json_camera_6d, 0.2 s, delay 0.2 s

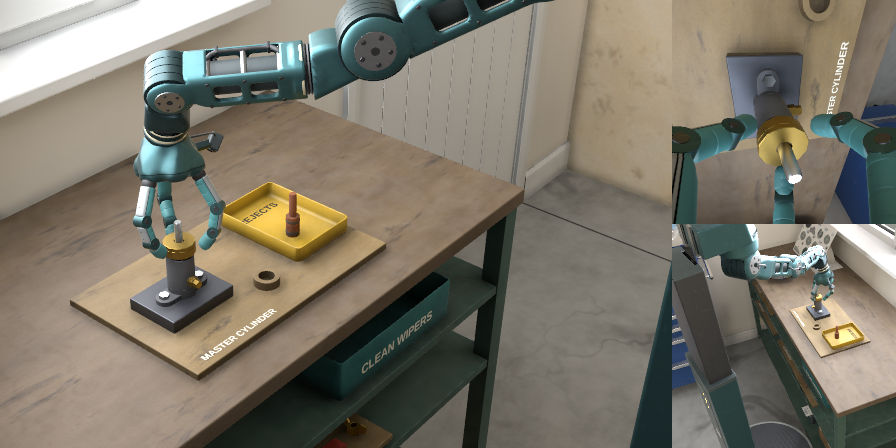R -218 22 1558, 9 95 29, 37 24 -90, 55, tips 0 -36 152, 31 18 152, -31 18 152. Base. Camera 979, 2 -84 -54
{"arm": {"position": [-0.218, 0.022, 1.558], "rotation": [0.925, -0.185, 0.331, 0.369, 0.241, -0.897], "gripper": 0.055, "thumb": [0.000, -0.036, 0.152], "index": [0.031, 0.018, 0.152], "middle": [-0.031, 0.018, 0.152]}, "base": [0.000, 0.000, 0.000]}

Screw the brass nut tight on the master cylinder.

{"arm": {"position": [-0.219, 0.022, 1.558], "rotation": [0.321, -0.497, 0.806, 0.916, -0.054, -0.398], "gripper": 0.055, "thumb": [0.000, -0.036, 0.152], "index": [0.030, 0.018, 0.152], "middle": [-0.031, 0.017, 0.152]}, "base": [0.000, 0.000, 0.000]}
